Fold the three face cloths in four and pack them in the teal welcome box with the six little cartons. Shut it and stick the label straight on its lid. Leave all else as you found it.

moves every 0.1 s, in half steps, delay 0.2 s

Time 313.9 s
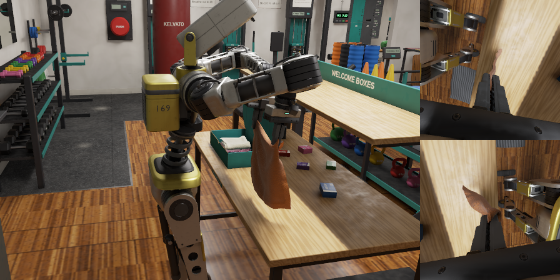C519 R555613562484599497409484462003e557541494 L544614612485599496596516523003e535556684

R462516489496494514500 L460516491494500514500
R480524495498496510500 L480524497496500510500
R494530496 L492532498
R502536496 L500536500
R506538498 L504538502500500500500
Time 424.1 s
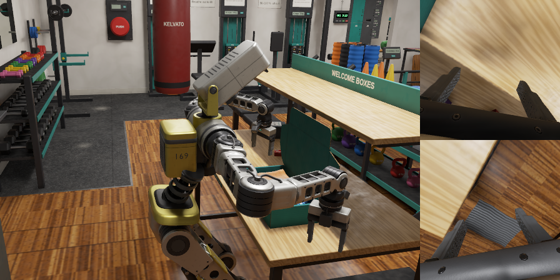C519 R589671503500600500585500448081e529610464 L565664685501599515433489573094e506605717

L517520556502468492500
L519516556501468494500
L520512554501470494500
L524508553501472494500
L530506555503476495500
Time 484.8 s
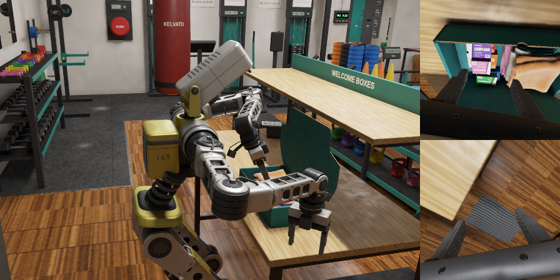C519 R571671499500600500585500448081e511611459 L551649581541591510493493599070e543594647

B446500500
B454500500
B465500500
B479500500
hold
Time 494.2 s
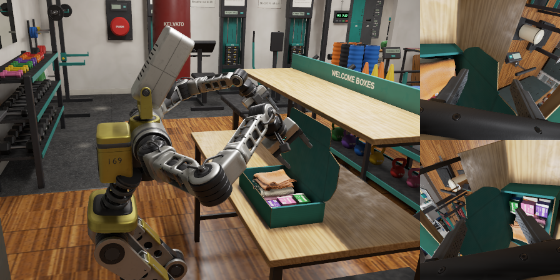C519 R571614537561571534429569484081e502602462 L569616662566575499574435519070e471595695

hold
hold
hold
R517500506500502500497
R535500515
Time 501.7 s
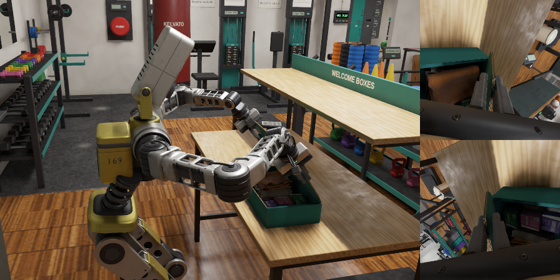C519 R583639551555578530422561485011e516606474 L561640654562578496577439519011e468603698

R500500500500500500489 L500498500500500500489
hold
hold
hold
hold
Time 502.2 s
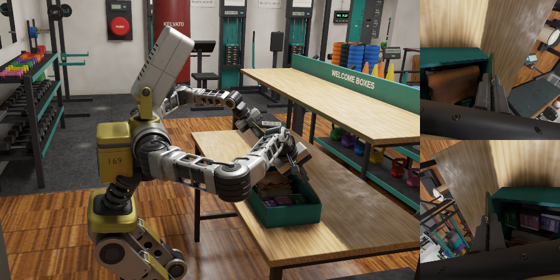C519 R583639551555578529421560485002e516605474 L561640654562579496578440519003e468603698

hold
R500500500503504503500 L500500500496496501500
R502498500507510506500 L500500500493490502500
R502498500508516508500 L502498500488484505500
R501498502512520511500 L502498500486482507500
R501498502512522511500 L502498500484480506500
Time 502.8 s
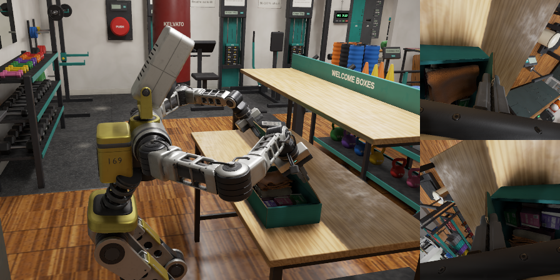C519 R583639551553580529419558491002e517605474 L561640654561579496578442525003e468603698

R501498502512522511500 L502498499484478504500
R501498502512522511500 L502498499484478504500
R501498502510522511500 L502498499486478505500
R501498504510522511500 L502498499486476505500
R501498504510524511500 L501498496486476505500
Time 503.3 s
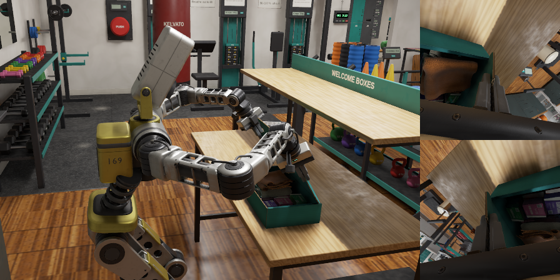C519 R583639552550582527413548512002e518605476 L562639654557582495574452546003e471603697

R501498504510524509500 L503498497486476505500
R501498504510524509500 L503498497486476505500
R501498506510524509500 L503498497486476505500
R499498506510524509500 L501498494488476505500
R499498506508522508500 L501498494488476505500e508490494
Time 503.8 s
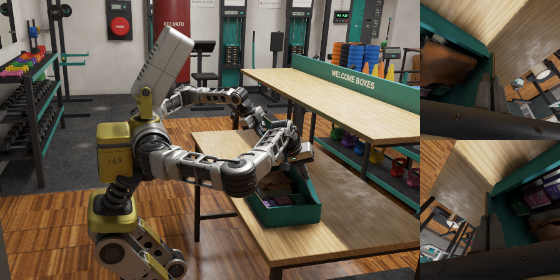C519 R583638553547585525414537534003e520605478 L562639653553585496564463567003e473602695

R499498506508522508500 L501498494489476503500
R498498508508524508500 L501498494489476503500
R498498508511526507500 L502498492489476503500
R498498508509526506500 L502498492489476503500
R498498508509526506500e506492510 L500498492489474501500
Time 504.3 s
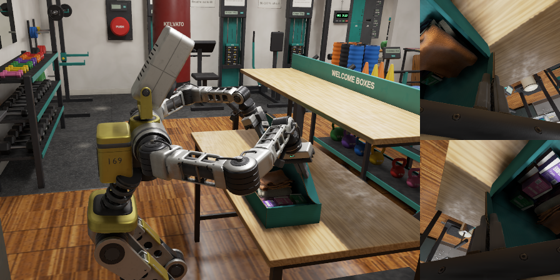C519 R583638554545587522421527555003e522604481 L562638652550587498550473583003e476601694

R498500510509526504500e504492507 L500498492489474501500
R496500509509526504500 L500498492491476502500
R496500509510524502500 L500500490492476500500
R494502509510524502500 L499500489490474498500
R494502509510526500500 L497500489490474498500
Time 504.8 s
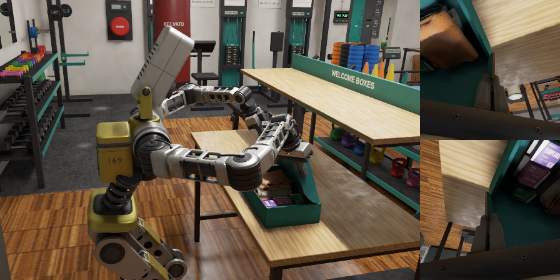C519 R582638557545588518435518573003e524603484 L563638649548588501530482594003e478600692

R494502509510526500500 L499500489492476498500
R494502509510524500500 L499500489492476498500
R496502509510524502500 L499500487490474498500
R495500511510524502500 L499500487490474498500
R495502511510526500500 L501500488490476498500
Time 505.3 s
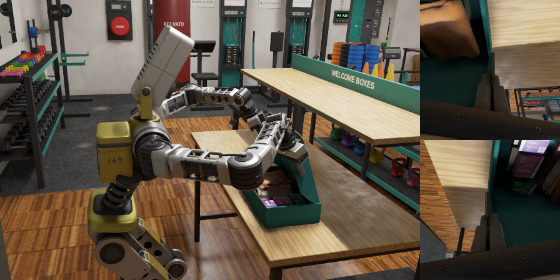C519 R581638559547587515453510588002e525603486 L562638647549587505507490599003e480600690

R495502511510526500500 L501500488493476496500
R495502511508524500500 L499500487493476496500e506492493
R495502511509524498500e504494509 L499502487491476496500
R494502509511524499500 L499502487491476494500
R494504509511522497500 L497504487492476492500
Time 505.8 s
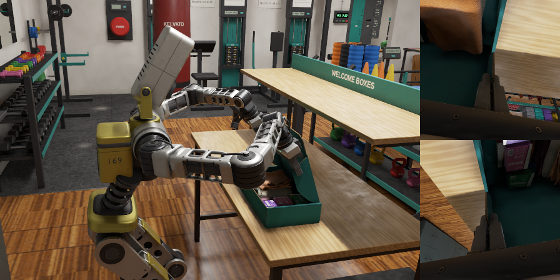C519 R579638561549586511475502597002e527603489 L562639644550586510484498599003e483600688

R492506508510522494500 L495504488494478490500
R492506508510518494500 L494504490496484493500
R495504505507512496500 L498504493495488495500
L499502496
R498502501
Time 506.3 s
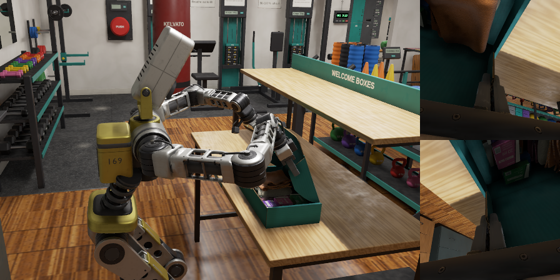C519 R578639563554584509494494600002e527604490 L561640641553584514465506593003e484600687

R500502502500500498500
hold
L499500498500500500500
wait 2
R496504499501500494500 L496504499501500496500
R492510500502500490500 L491508496502500490500
R486514499503500486500 L487512495503500486500
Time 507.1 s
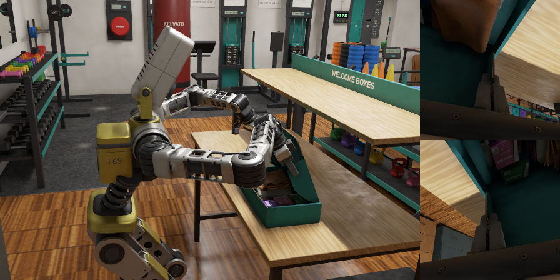C519 R577640563555583509495493600002e528604490 L561640641554583515463507593003e484601687

R484516498504502483500 L485516494504500484500
R482518498504502483500 L483518494504500483500
R484520498504500483500 L483518496504500483500
R484520498504500483500 L484520496504500483500
R484520498502500482500 L484520496504500483500
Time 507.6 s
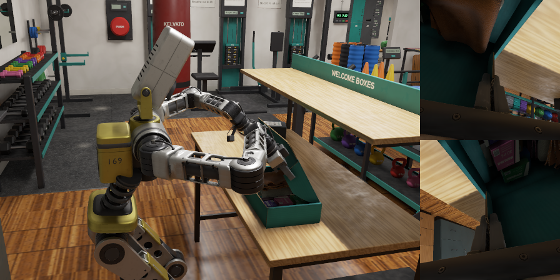C519 R574643563565575510496490599002e526607486 L558644640564575517463510593003e481604690

R486522497502498482500 L486520497504500483500
R486522497502498482500 L486522497504502483500e492514506
R486522497502498482500e496514493 L486522497506502485500e497504503
R488522497502498484500 L486522497506502485500e497518505
R488522497502498484500 L488522497506502485500
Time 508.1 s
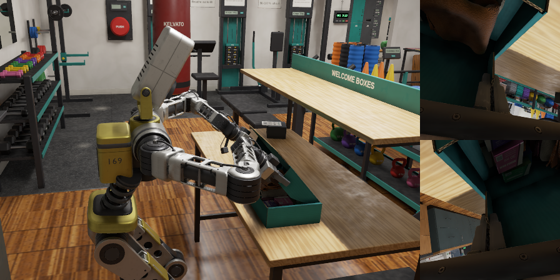C519 R570648562578562513493488599002e524613483 L554649639576562520465513593003e479609692

R488524497502498482500 L488524497506502485500
R490524498502500482500 L490524498506502485500
R490524498500500484500 L490524498506502485500
R492526498500498484500 L490526498506502485500
R492526498500498484500 L490526498506502485500
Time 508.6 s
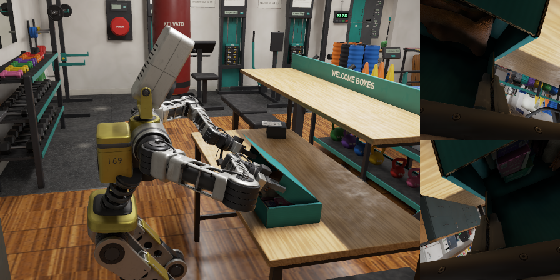C519 R567654561587547516490486599002e522618481 L551654639585547522469513594003e478615693

R492526498502498484500 L492526498506502485500
R494524499502500484500 L492526498506502485500
R496520499501500488500 L494522499505502489500
R496514499500500492500 L497514497501502494500
R498508500 L497508497500500498500
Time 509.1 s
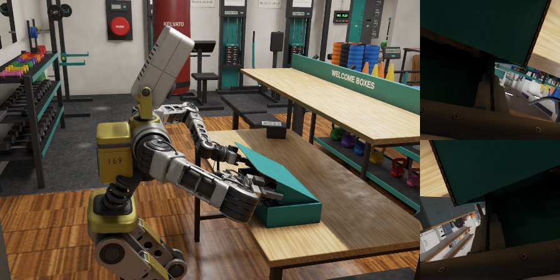C519 R566660561593531517486487598002e521626481 L549661639592531523472513595003e477623692

hold
hold
hold
R500502502498500501512
hold
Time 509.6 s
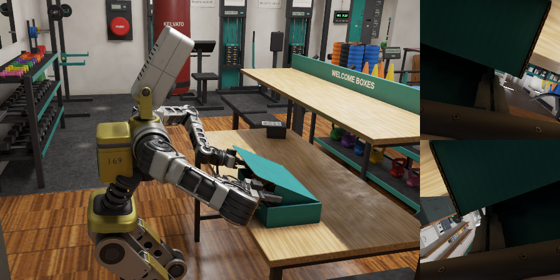C519 R565662560595527518486487598002e521628482 L548662639593527523473513595003e477625692

hold
hold
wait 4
R502500499
hold
hold
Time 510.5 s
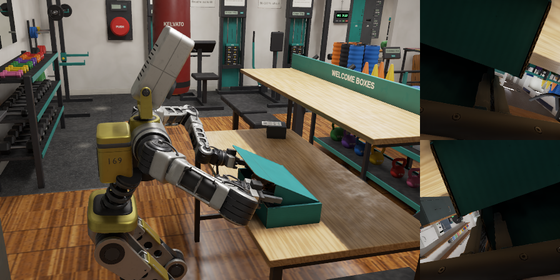C519 R565662561594528517486488598015e521627482 L548662639593527523473513595003e477625692

R502500500
hold
R498500500
R484498500
R467494498e500500498
R458490494e499498498 Le504492499
R462488489e496496491 L500504500
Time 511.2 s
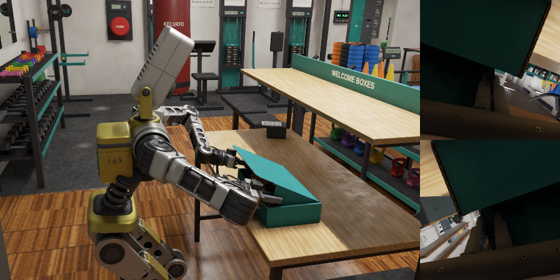C519 R564662560595528517486488598015e521628482 L548662639593527523473513595003e477625692

R477490478496498501500
R495492464491494502500
R514492442487490501500
R528492427485488502503
R536490430481486503500
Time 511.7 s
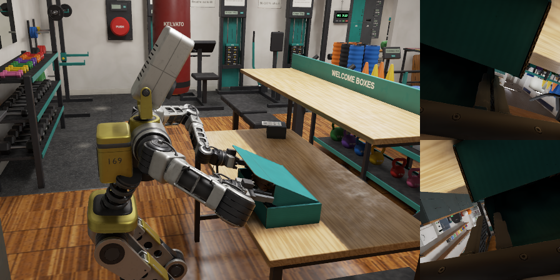C519 R557659555594529518484491598014e517625477 L548662639594527523473513595003e478624692

R538486447476482504500
R541478461474480506500
R541472469472480505505
R536468478472482504500
R528468488472482504507
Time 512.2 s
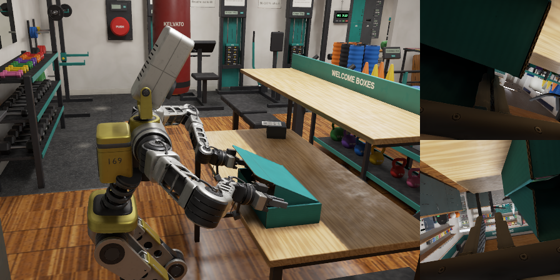C519 R566656540590536526469508595017e498615459 L548662639594527523473513595003e478624692

R519464497472480505500
R514462501472480505507
R510462502474480506500
R508460502472480505507
R505460503472480505500
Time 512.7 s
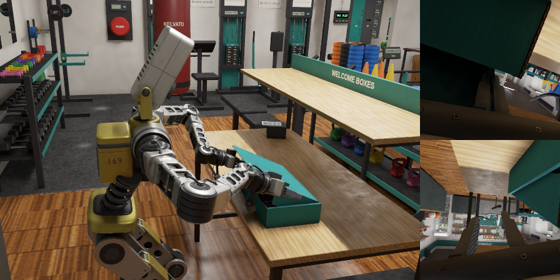C519 R573647537583547530453530583036e494611457 L548662639594527523473513595003e478624692

R503462505472480505509
R501464506472480505500e514472510
R498464508472480504510e516474510
R493464513472480504500e519476513
R489466518474480506511e524474518
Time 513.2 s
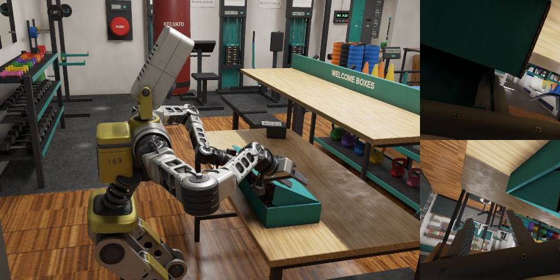C519 R574636538574559531437545563052e497606458 L548662639594527523473513595003e478624692

R488464524472480505500
R485466527472480505510
R482470531472480505500
R481476535474482504508
R482486539474482504500
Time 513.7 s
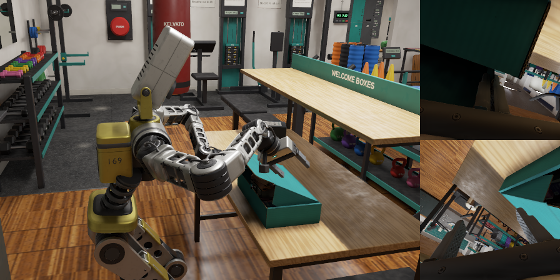C519 R571626543566570528425555537083e503598463 L548662639594527523473513595003e478624692

R481494543476482504500
R477500558478484505500e539460553
R474502574481486503504e543454568
R470502587481486503500e545452583
R468504595481488503503
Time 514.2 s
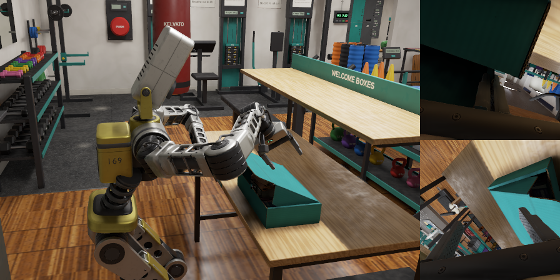C519 R565623555558578522419557511091e513589474 L548662639594527523473513595003e478624692

R470504596483488504500
R471504592483486504500
R477504575483486502500
R484506558485488502500
R491512543e508490551
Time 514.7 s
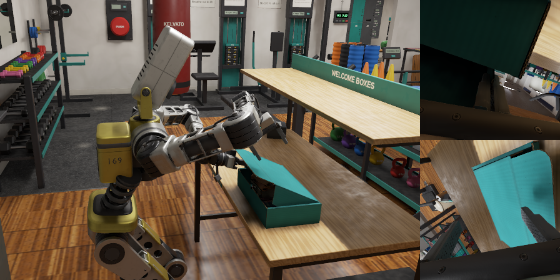C519 R557623579553583514417555491098e524578499 L548662639594527523473513595003e478624692

R496520534e505496536
R498532526500500500500
R497538520
R499534512
R499524504
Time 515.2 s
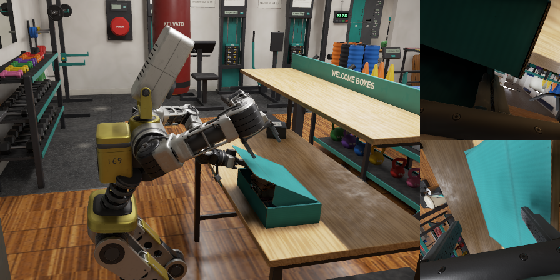C519 R555628591552585511417553483098e527576513 L548662639594527523473513595003e478624692

R500514500
hold
hold
hold
L500502500500500502512
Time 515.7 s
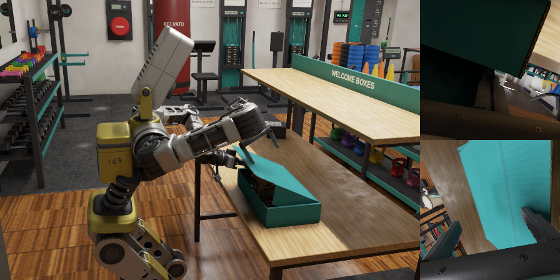C519 R554634592552585511417553483098e528579514 L548662639594527523473513595003e478624692

hold
hold
R500500500500500500503
R500500500500500500503
hold
hold
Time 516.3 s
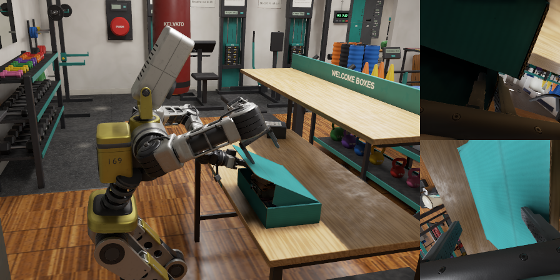C519 R555633592552585511417553483099e528579514 L548663639593528523473513595015e478624692

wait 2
L486496497
L471494493
L461492492
L460492496
L468494506
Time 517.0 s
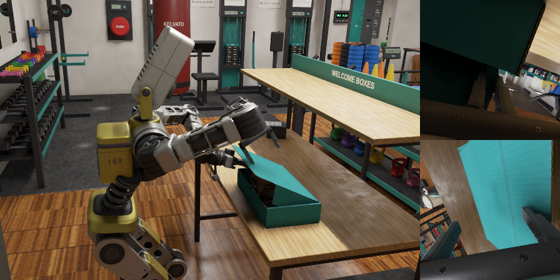C519 R555633592552585511417553482101e528579514 L545662638593528523473513595015e477625692

L478498523501502502500e470486521
L487502554503504503500e439472539
L493502581503504503500e409464550
L497504580504508507500
L501504562507514512500
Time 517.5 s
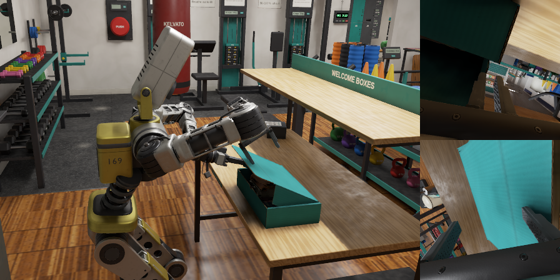C519 R555633592552585511417553482101e528579514 L538661643593529521474511596015e469622697

L505502547511518515500
L509502537512522517500
L513502530514524520500
L514502526514524520497
L516500520514524520500
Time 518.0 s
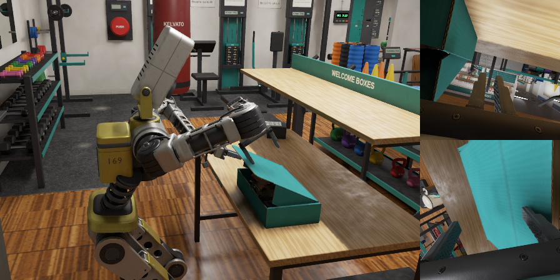C519 R554633592552585511417553482101e528578514 L539662659592537512487501599015e447614705

L517500516514524520500
L516502512514524520500
L512504509514524520500
L512504503514524520500e511486499
L510504500514524520503e515490498
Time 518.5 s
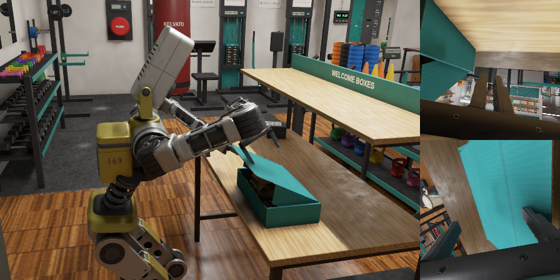C519 R554633592552585511417553482101e528578514 L543662664585553498510488599012e441609706

L509506498514524520500e517488498
L507504498514524518494e519488497
L506506499514524520500
L506506499516524520500
L506506499516524520500
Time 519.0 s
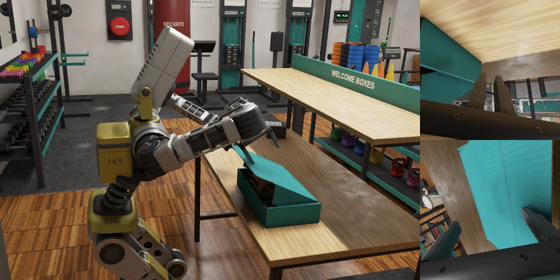C519 R554633592552585511417553482101e528579514 L545663665572568488534480592007e445605706

L506508499514524520500e531492493
L506508499514526520500
L504508499514526520503
L506506501514524518503
L506506501514524518500
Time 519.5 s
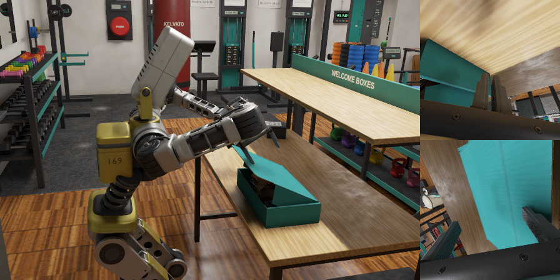C519 R554633592552585511417553482101e528579514 L547665665555582483557477579007e453602704

L504508501514524520497
L504508501514524520500
L504508501514524520500
L504508501514524520500
L504508501514524518500
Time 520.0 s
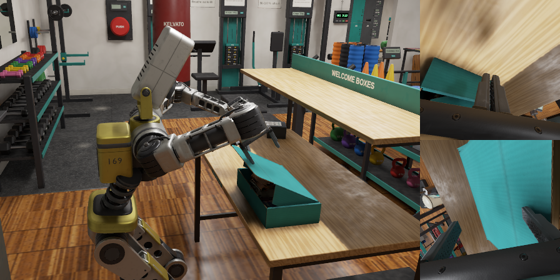C519 R554633592552585511417553483101e528579514 L549666665536592484577480561004e463599700

L503508503514524518495
L503508503514524520500
L503508503514522520500
L503510503514522518500
L503510503514522518500e538496470
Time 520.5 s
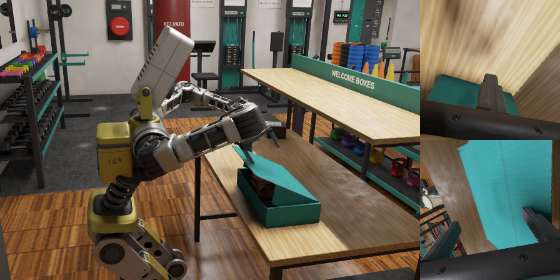C519 R554633592552585511417553483101e528579514 L549668665516598490591489540000e474598694

L501508502511520515500e531496475
L501504502508514510500e521498482
L500502502505506505500
hold
hold
